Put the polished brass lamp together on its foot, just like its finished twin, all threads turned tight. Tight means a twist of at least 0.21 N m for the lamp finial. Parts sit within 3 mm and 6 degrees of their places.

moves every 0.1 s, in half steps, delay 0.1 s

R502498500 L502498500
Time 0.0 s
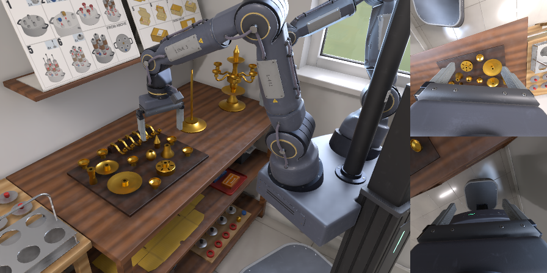C533 R565631518500600500583500555110e635536525 L471633463500600500417500445110e530537427

B501501495
B504502482
B507504464
R502500500 B510506450
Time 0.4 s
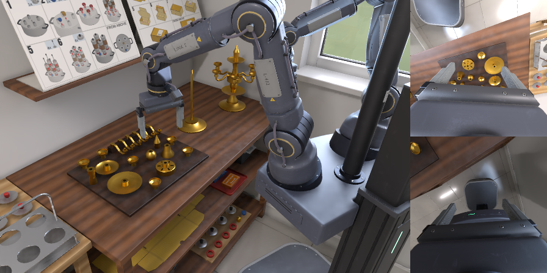C533 R567631521500600500586500551110e637536524 L470633471500600500414500449110e527537433

B512507439
B513508435
B513507437
B511506445
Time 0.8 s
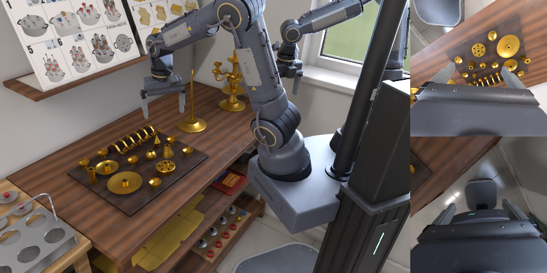C533 R574631531500600500594500534110e643536521 L470633500500600500406500466110e519537451

B508505458
B505503475
L503498494
hold
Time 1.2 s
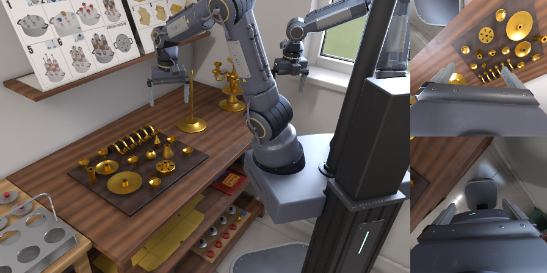C533 R578631535500600500597500526110e647536519 L472633513500600500403500474110e517537460

hold
hold
R502500500
hold
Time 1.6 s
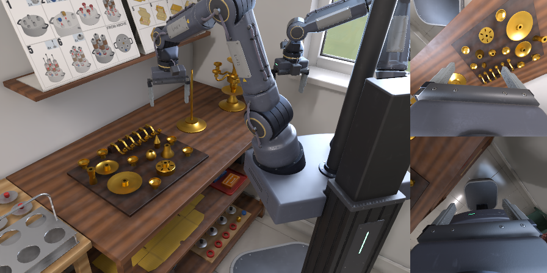C533 R578631535500600500597500526110e647536520 L472633513500600500403500474110e517537460

hold
R518498502502502500500 L502496500494508499500
R537496508504502500500 L502500502486520499460
R568494519508504503500 L499526506476536498460
R596492525510506503500 L497558508466552497460
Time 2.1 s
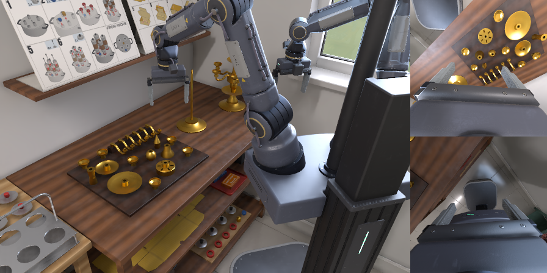C533 R583630536500600502597500525110e653535516 L472634513501600493401500484110e513539465

R612490529512508503500 L495586512460560500500
R618488530512508503500 L491602511459562506469
R618488530512510501500 L489608513461560512500
R618490530514510501500 L489610513462560516500
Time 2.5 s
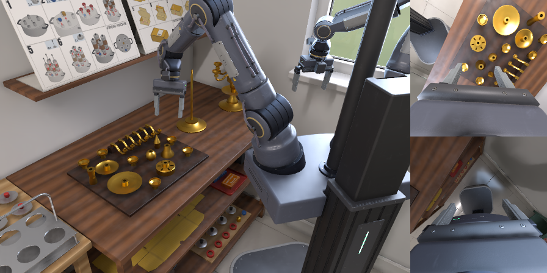C533 R607628543497599510598501519110e672535500 L470654516490593465404500528070e502549487

R617490532514508501500 L488608515466558519500
R617488532512508501500 L488598515472554519500
R616488529512508501500 L489574513480542516500
R608490527512508499500 L493546507489526513500
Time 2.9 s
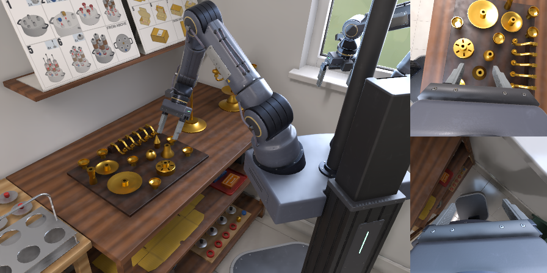C533 R632626550497598520599501513110e682539481 L467676519462580454423501564066e500563508

R578492520510506499500 L498520502495512508500
R549494513506504499500
R523496506
hold
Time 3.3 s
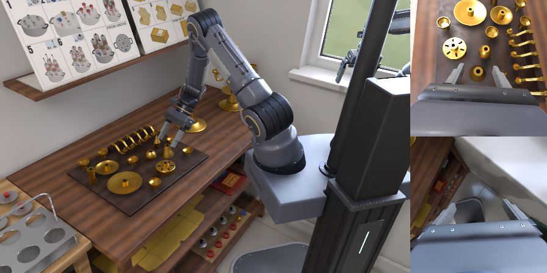C533 R647625553497597526600500509110e683540474 L466680520454576454429500570066e501566512

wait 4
R502498498 L500498498
hold
L500498496
hold
